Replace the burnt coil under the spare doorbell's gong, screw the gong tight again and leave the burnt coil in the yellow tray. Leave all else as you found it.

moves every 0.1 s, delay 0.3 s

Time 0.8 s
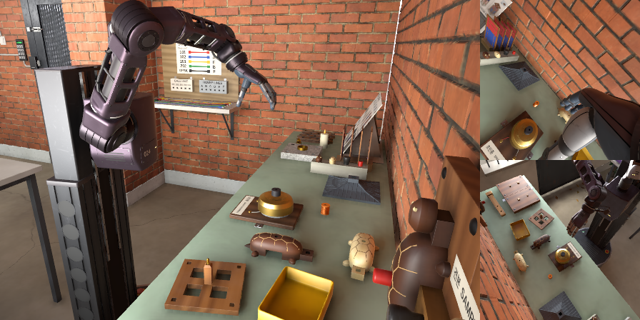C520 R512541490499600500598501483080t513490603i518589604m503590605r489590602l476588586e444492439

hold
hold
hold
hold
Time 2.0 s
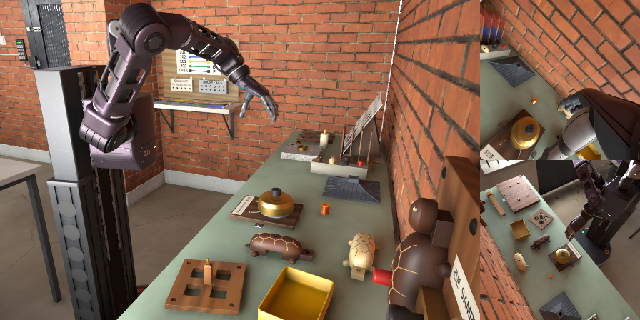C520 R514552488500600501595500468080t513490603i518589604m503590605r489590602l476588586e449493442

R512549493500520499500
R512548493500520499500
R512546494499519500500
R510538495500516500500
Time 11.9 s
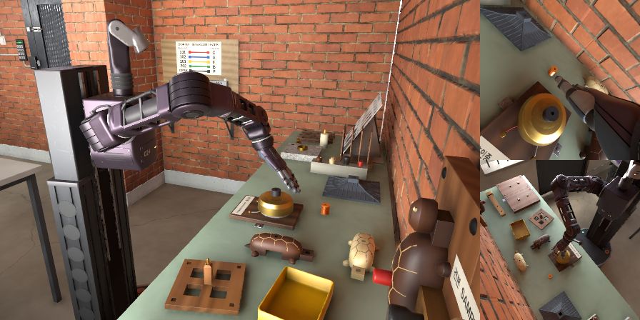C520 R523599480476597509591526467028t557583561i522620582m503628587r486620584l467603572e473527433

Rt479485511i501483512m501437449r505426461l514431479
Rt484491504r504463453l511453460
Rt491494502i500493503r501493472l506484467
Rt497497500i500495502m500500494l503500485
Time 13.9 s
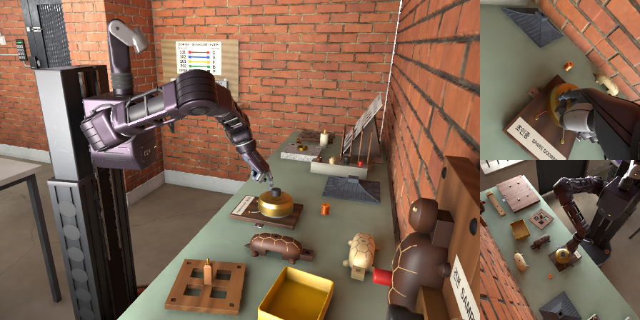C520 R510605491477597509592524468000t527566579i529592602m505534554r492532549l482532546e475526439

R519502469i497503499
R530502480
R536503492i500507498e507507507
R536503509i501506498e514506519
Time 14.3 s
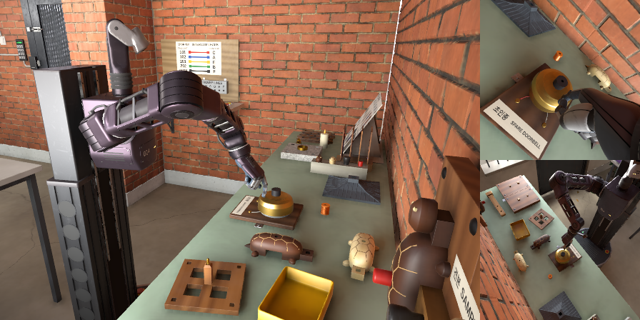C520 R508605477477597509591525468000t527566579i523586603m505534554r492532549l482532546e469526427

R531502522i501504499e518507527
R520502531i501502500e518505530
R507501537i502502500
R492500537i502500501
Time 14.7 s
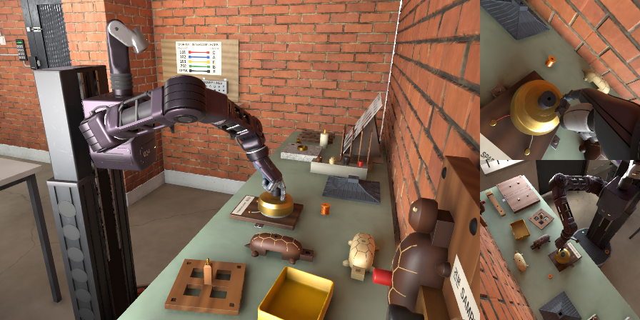C520 R521605475477597509591525467000t527566579i521593601m505534554r492532549l482532546e471528428

R479500533i502497501
R469500521i503496502
R462500509
R463500493i500495502
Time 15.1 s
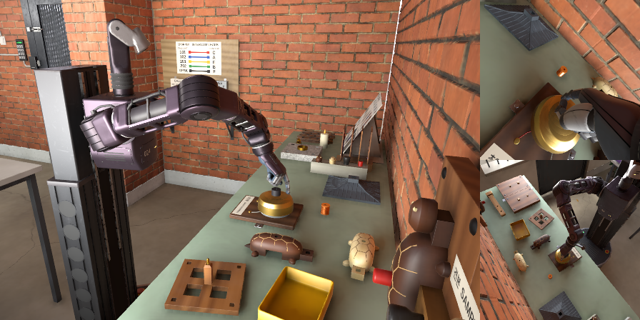C520 R523605488476597508591525467000t527566579i523598600m505534554r492532549l482532546e477529439

R467500480i498494503
R479501468i496495502
R491502462i495496501
R507503463i495497501e486502474
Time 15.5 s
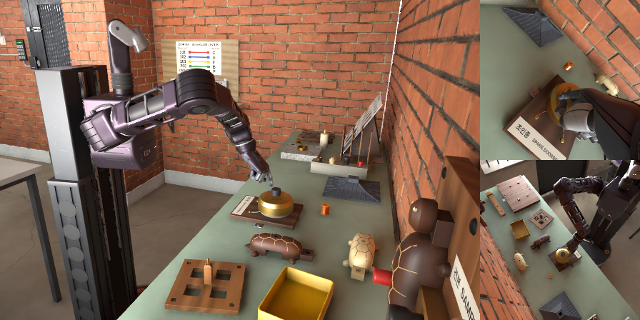C520 R510605491477597508592524468000t527566579i530594601m505534554r492532549l482532546e475526439

R520503468i497500500e491504482
R531503480i497501500e499506494
R537503492i498503499
R536503508i501505499
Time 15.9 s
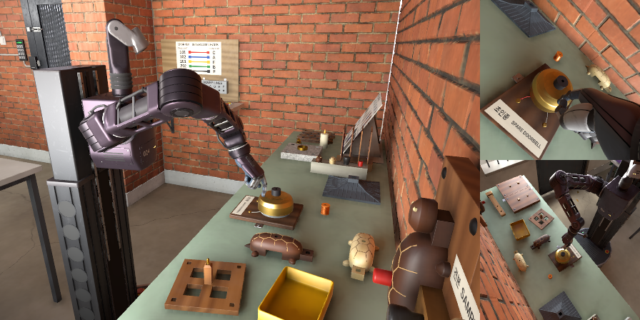C520 R508604477477597509592524468000t527566579i524584604m505534554r492532549l482532546e469525428

R531503522i503505499
R520503533i504505498
R507503538i504505498
R492502536
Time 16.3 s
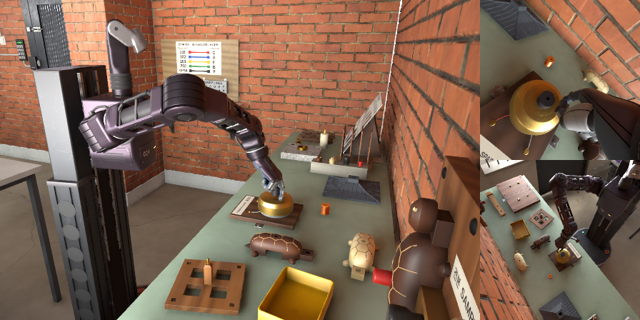C520 R521604475477597509591525467000t527566579i520589603m505534554r492532549l482532546e470527429

R479501531i503502500
R469500520i502501500
R463500509i501499501e495488499
R464500494e490487488
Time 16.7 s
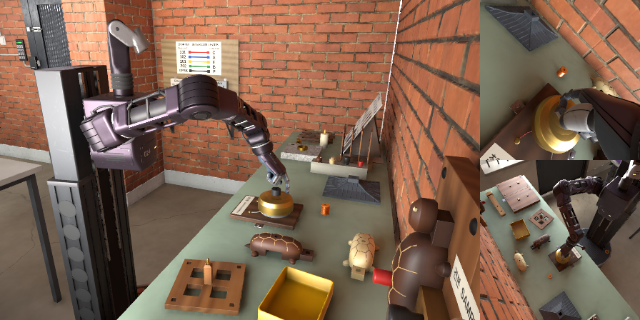C520 R523605488476597508591525467000t527566579i524597600m505534554r492532549l482532546e476529439

R468500480i498496502
R479501468i497495502
R492502462i494496502
R508503462i495498501
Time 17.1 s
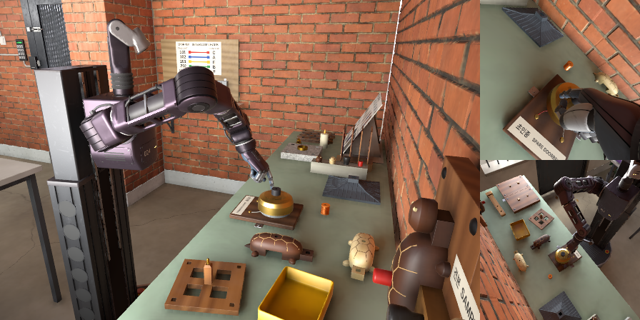C520 R510605491477597509592525468000t527566579i530598599m505534554r492532549l482532546e475525440

R521503468i496499500
R531503480i496498500
R537503492i496500500
R536503507i497501500
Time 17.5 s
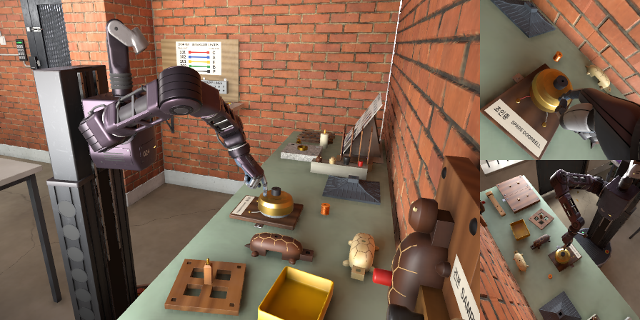C520 R508604477478597509592524468000t527566579i526591602m505534554r492532549l482532546e469524428

R532504519i498503500
R521504530i499503499e518505531
R509504536i500504499e515501532
R494504535i501504499
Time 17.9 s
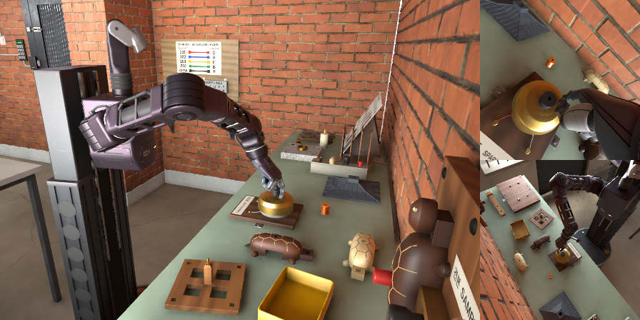C520 R520604475477597509591525468000t527566579i522589603m505534554r492532549l482532546e470527429

R481503532i501503499
R470503521
R464502509i502498501
R464502493i502497501
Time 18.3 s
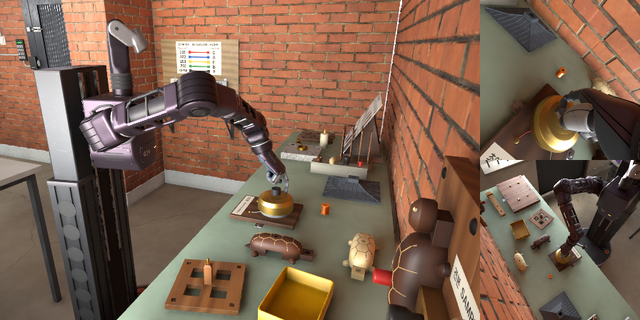C520 R522604488477597508591524467000t527566579i520594601m505534554r492532549l482532546e476527440

R468502480i501494503
R479502469i500495502
R491502463i498495502
R507503465i497495502e487502474
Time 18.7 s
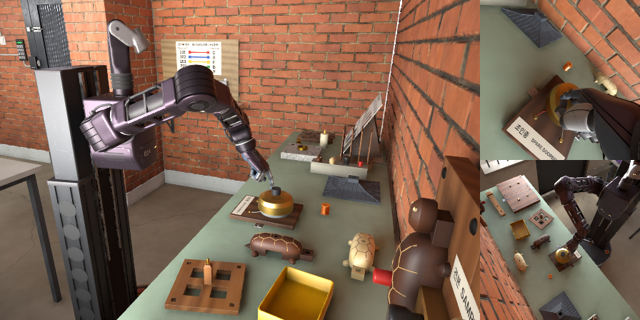C520 R510604490478597508592524468000t527566579i526597600m505534554r492532549l482532546e475524440

R521503471i497495502e493504484
R530503484i497495502
R533503495i497498501
R525499502
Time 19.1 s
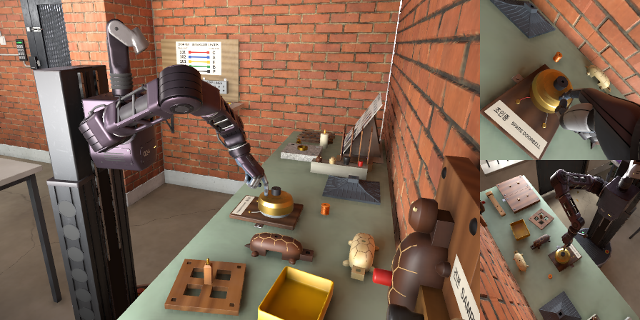C520 R508604478478597509592524468000t527566579i526593602m505534554r492532549l482532546e469523429

R514493503
R510485505499500497500i501501500
R511478509497500491500i501504499
R510481510497500491500i501504499
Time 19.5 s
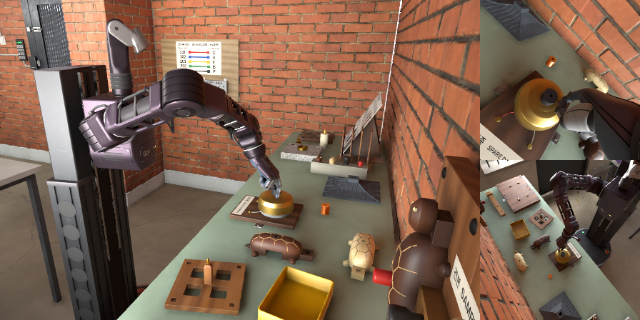C520 R518603475477597509591525467000t527566579i522587604m505534554r492532549l482532546e470525429

R506490507498500495500
hold
R500500500i501500499
hold
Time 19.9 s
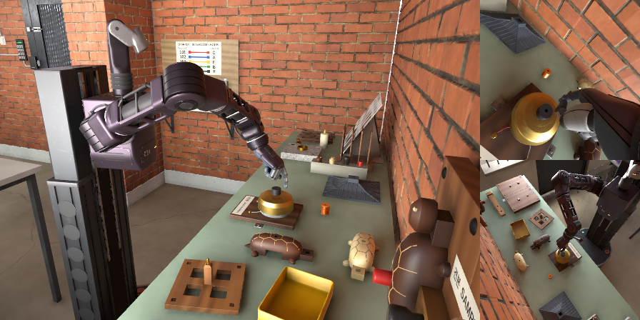C520 R522597478485599506593516467000t527566579i523592603m505534554r492532549l482532546e470522432

hold
hold
Rt500497503i499500500m500500501
Rt499482517i498499501m500499514
Rt494458526i497498502m500513539r500500501l500500501
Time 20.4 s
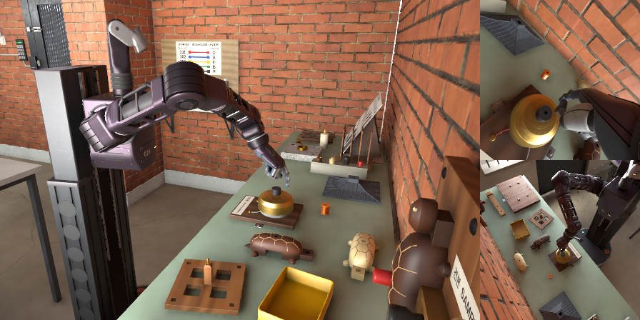C520 R523597477485599506593516467000t527566579i524592602m505534554r492532549l482532546e470522432

Rt489437522i497498502m500537548r500501504l501500501
Rt488443511i497497502m501554537l501501503
Rt490460499i498498501m501546515l501501503
Rt494480497
Rt497491497m500510499r500500501l500501502
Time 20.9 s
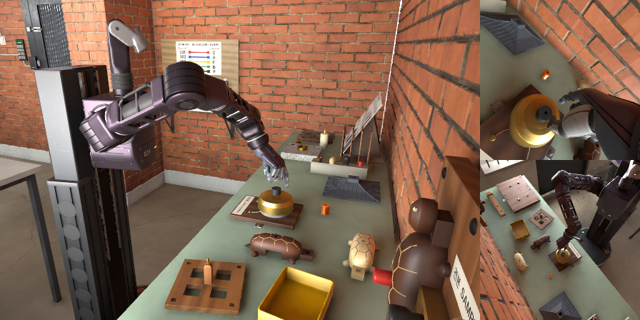C520 R523597477485599506593516467023t523531604i522591603m504542590r492532550l482532546e470522432

Rt499501500i500498501m500498500r500501502
R501500503499505499500t500512501i500485501m500488500l500500501
R504501505498511497500
R506501506497516495500m500488500
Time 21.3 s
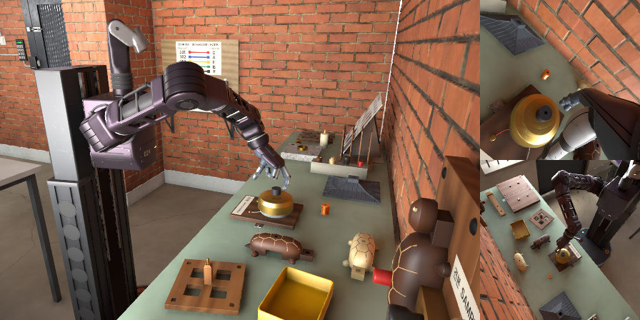C520 R523597477485599506593516467080t513491604i520589604m505588605r492533554l482533549e470522432

R507501507496518495500t500506500i500491499m500488500
R506502506496518495500i500490500m500488500
R506502506497518496500t499502498i500495500m500495500e509499526
R505505506497517496500t500508499i500495500m500496500
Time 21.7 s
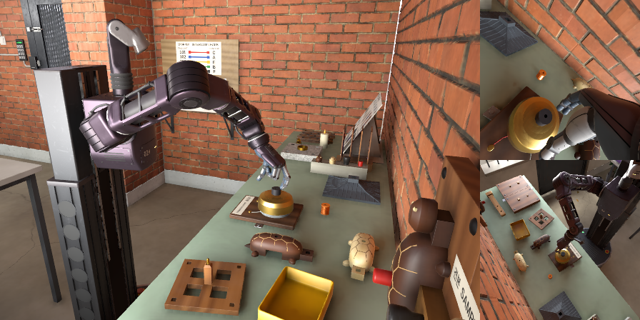C520 R524597479489599505589512455060t513502606i520574605m505576605r492534555l482533550e472521437

R505509506497516496500t500501500i500499500m500499500
R503515504497513496500t500506500i500495500m500495499r500500499l500500499
R501519502498510497500t500505500i500498500m500499500r500500501l501500500
R499515501499506498500t500505500m500499500
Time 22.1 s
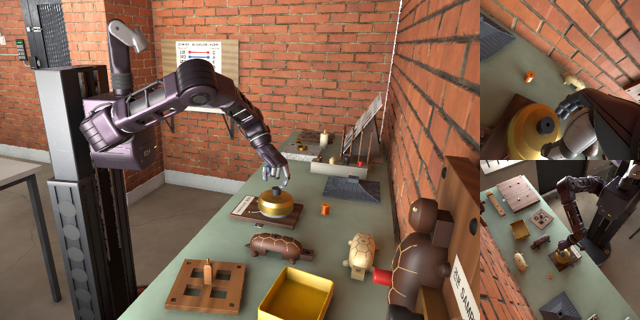C520 R527598480496600502576505435046t513507605i520566605m505566605r492534555l482533550e475521446

R499508501t500502500i500499500m500499500r500500501
Rt500502500i500501500m500501500
R499500501500500500500t500502500i500498500m500498500
R499499501t500512500i500489500m500489500
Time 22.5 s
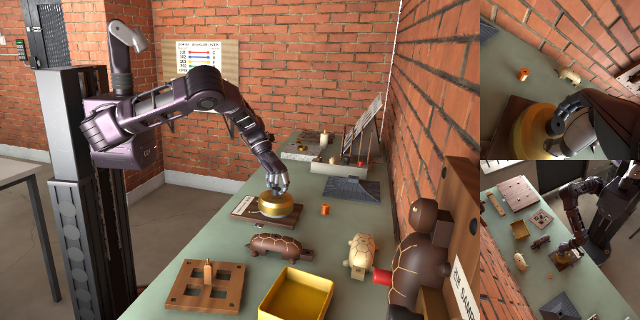C520 R528605481500600500565500424037t513513605i520563605m505563605r492534556l483533550e479525452

Rt500512500
Rt500502500i500499500m500499500
Rt500503498i500500499m500500498r500500499l500500499
Rt501511496i499497498m500497497r500500497l500500498
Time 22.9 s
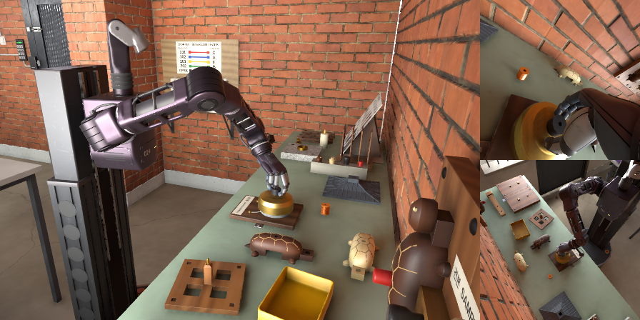C520 R528605481500600500565500424031t513517605i520560605m505561605r492534556l483533550e479526452

Rt501516495i499493498m500493497
Rt501513496l500500498
Rt501514496i499491498m500491497r500500498l500500498
Rr500500498
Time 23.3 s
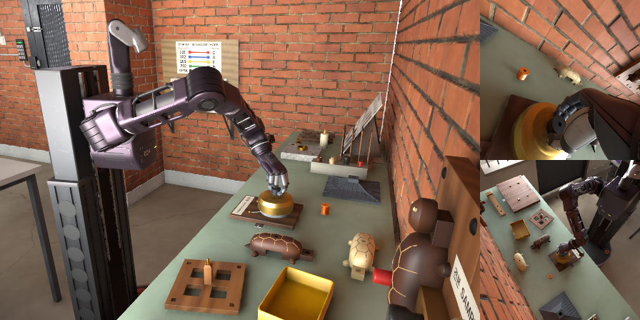C520 R528605481500600500565500424024t513522604i520558605m505559605r492534555l483533549e479526452

Rr500500498l501500498
Rt501515496r500500498
R499499501500494500500
R499499501500474500500m499492498r500500498l500500498e494499478
R499499500500455500500e490503459
R498499500500444500500
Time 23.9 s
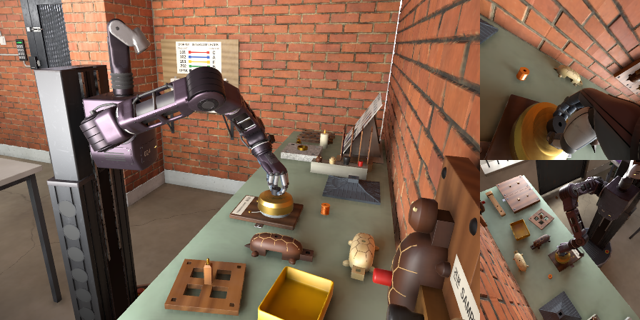C520 R528605481500600500565500424022t513523604i520556605m505558604r492533551l483533546e479526452

R499499501500442500500r499501498l500501499e483513446
R499499501500441500500
R499499501500444500500e484518459
R499499501500452500500
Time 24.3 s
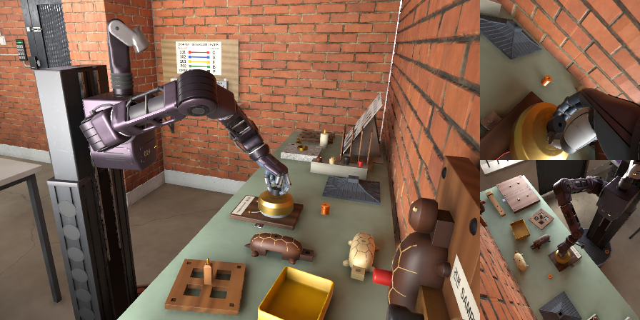C520 R528605481500600500596500473022t513522604i520556605m504557605r492533549l483533544e476526439

R499499501501459500500t500515496r500501499l500501499
R500498501501465499500e495509488
R500496501501477499500
R500494501500490499500e498509493
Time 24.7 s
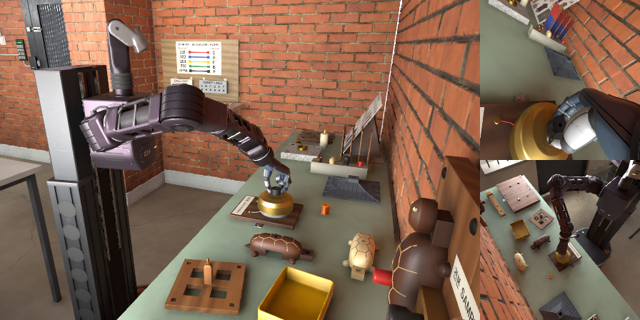C520 R528605481499600499591501542022t513522604i520556605m504557605r491534548l482534544e470532424

Re499504497
Rt501516495i499493498r500501500
R499498501
hold
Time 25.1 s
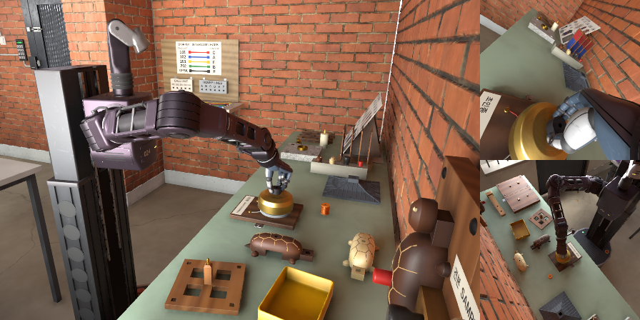C520 R528604481500600500576500565022t512522604i520556605m504557605r492535547l482535543e468535421

hold
R499484501
R499469503
R501460511500504500500
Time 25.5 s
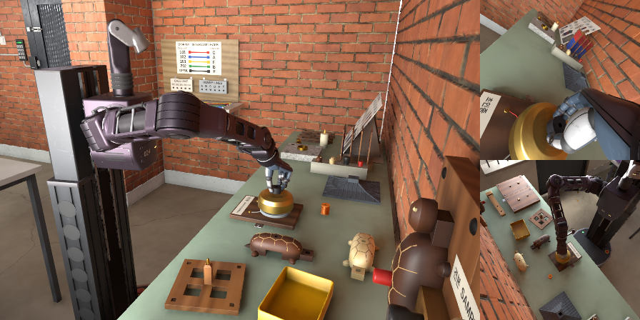C520 R528604481500600500576500565022t513522604i520556605m504557605r492536547l482535543e468535420

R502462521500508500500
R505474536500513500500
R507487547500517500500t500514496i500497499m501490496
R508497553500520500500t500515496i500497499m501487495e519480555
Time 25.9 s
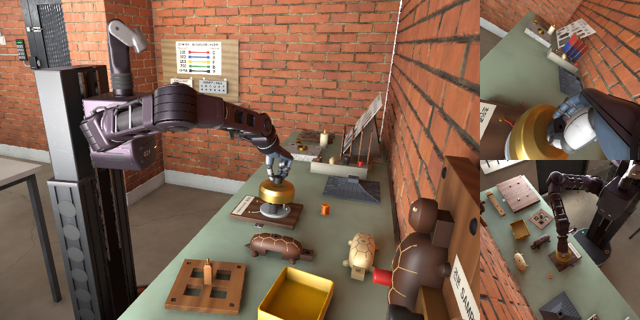C520 R528593483500600500578500562020t513523604i519554604m504558605r492536547l482535543e467531421

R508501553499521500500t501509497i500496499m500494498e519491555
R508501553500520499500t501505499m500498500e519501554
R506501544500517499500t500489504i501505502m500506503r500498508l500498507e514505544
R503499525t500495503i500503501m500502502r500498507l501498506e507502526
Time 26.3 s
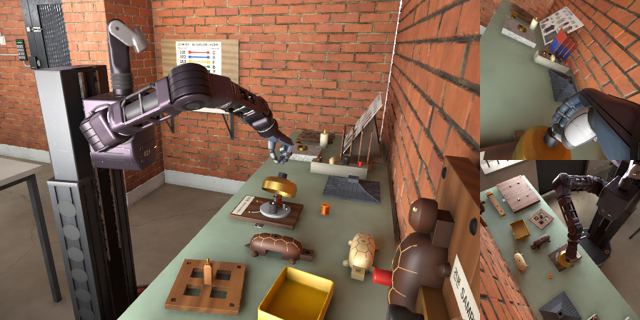C520 R532588501500600500590500543000t513537600i519550603m505548601r492536547l482535543e472523436

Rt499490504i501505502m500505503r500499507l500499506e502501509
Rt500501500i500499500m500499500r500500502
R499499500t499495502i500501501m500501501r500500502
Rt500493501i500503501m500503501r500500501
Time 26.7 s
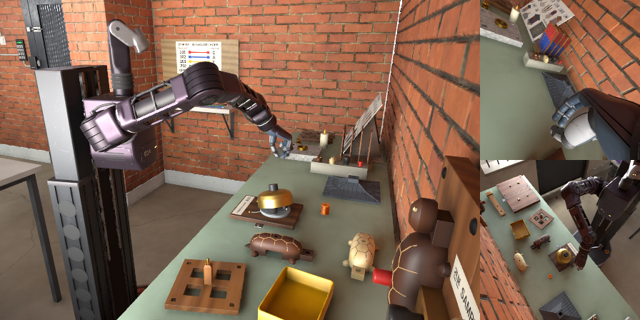C520 R534588515500600499597500526006t513532603i519551604m505551604r492534553l482533548e478523453

R497501494498501499500t500482501i500514501m500515501
R493504483494502499500
R489507471491503498500t500489500e496498484
R487508464488503497500e495500478
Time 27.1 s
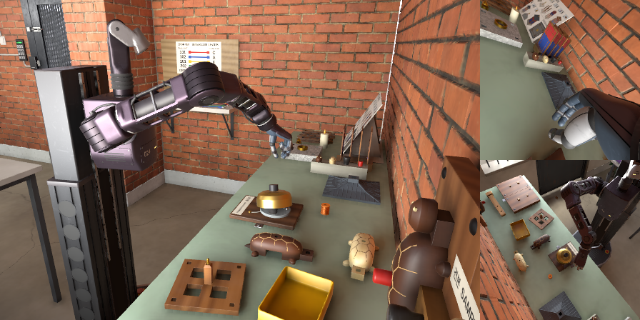C520 R534588515501600500597500526014t513527604i520554605m505553605r492534555l482533550e478523453

R486510460487504497500e496504476
R486510460487504497500e496505478
R488508467489503498500e496503483
R491506475491502498500
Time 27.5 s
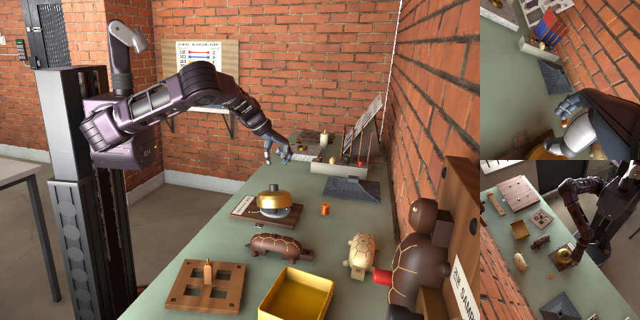C520 R530591502503599487598499522039t513513604i520565606m505566605r492534556l482533550e476522448

R495503486
R497501495498501500500
R499500500
hold
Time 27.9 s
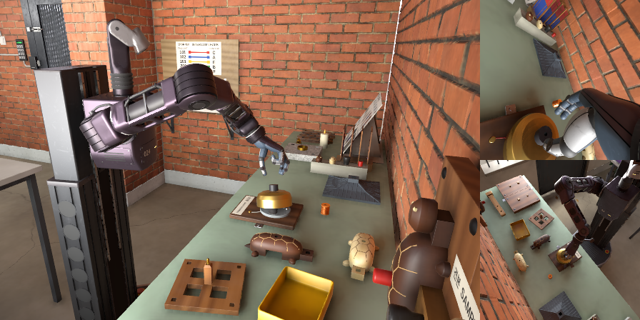C520 R526594490506596474598499518040t513513604i520565606m505566605r492534556l482533550e475523441

hold
R500510499t500503500i500498500m500499500
R500520496t500508499i500496499m500497499r500500499
R500526494t500504500i500498500m500498500r500500499
R500523495t500499500r499500500
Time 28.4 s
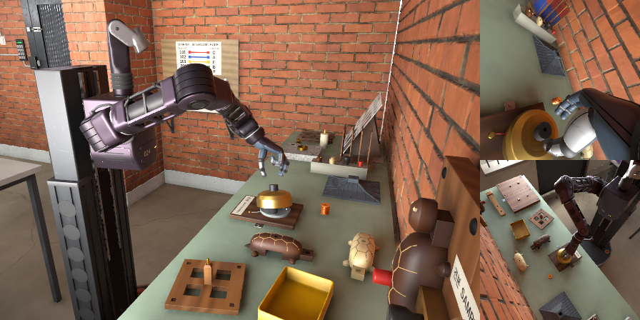C520 R526594489505596473598500518040t513513604i520565606m505566605r492534556l482533550e474523440

R500515498i500501500r500500501
hold
Rt500499500
R499499501t500506500i500494500m500494500
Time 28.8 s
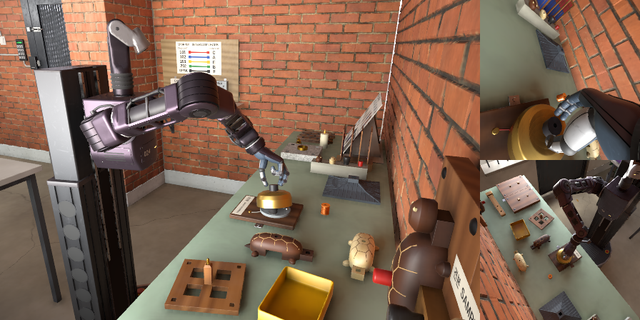C520 R526603487505596473598500518033t513517604i520563606m505564605r492534555l482533550e476528439

Rt500505500i500495500m500495500
Rt500507499i500497500m500497499r500500499
Rt500503500i500496500m500496500
Rt500503500i500495500m500495500
